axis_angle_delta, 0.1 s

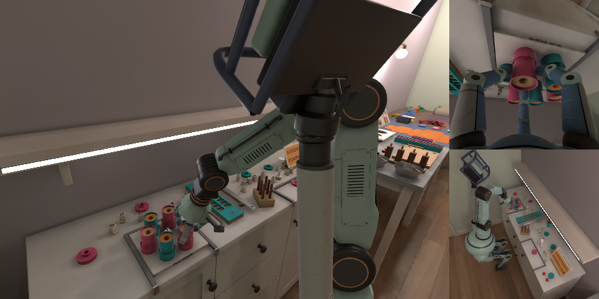R 332 228 75, 37 9 -93, 24 95 18, 44, tips 0 -31 146, 27 15 146, -24 13 146. Base. Camera -148 510 573, 70 -61 -38, -64 -76 5

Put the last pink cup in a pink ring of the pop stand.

position: -0.2 -1.5 3.2; rotation: 0.39 0.92 0.01 1.5; gripper: 6.6; thumb: 0.0 -1.1 0.0; index: 0.9 0.7 0.0; middle: -1.1 0.7 0.0
base: 0.0 0.0 0.0
